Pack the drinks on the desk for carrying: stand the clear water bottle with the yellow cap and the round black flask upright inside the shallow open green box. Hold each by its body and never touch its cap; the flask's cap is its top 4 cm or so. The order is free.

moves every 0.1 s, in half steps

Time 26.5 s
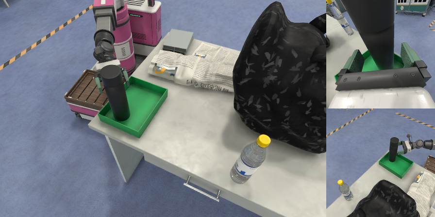C551 R454643393534514407406500466093e433636463

R542496581500494500500
R574496565500492500500
R591496541502490500500
R601498506500488500500
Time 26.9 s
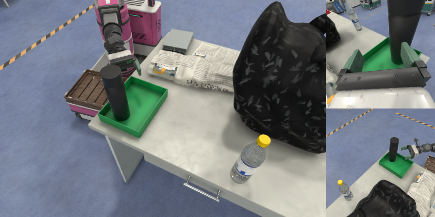C551 R468643407539514409408500461093e443636475

R600500475500484500500
R595500449500482500500
R586500435500480500500
R582502426500480500500
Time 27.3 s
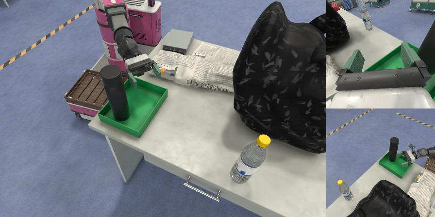C551 R488643398549514414413500450093e456636464

R576502423500480500500
R572502422500478498500
R570502421500478498500
R569504419500478500500
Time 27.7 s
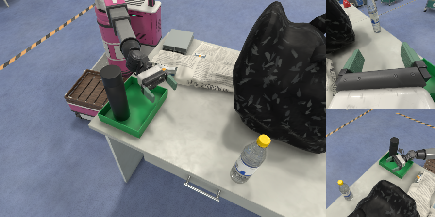C551 R504644382562514423422500438093e465637443

R569504419500478500500
R569504421500478500500
R569504421500480500500
R567504418500482500500
